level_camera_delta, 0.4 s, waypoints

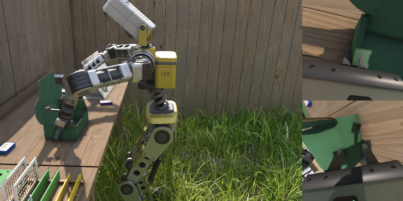R -433 625 1555, -4 72 -69, 3 69 72, 51. L -464 682 1294, -41 91 2, 5 0 100, 9. Base. Camera 1483, 1 35 94, 100 -2 0

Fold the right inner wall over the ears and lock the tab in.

R498496465524500498497 L500507499500499502491 B500500500
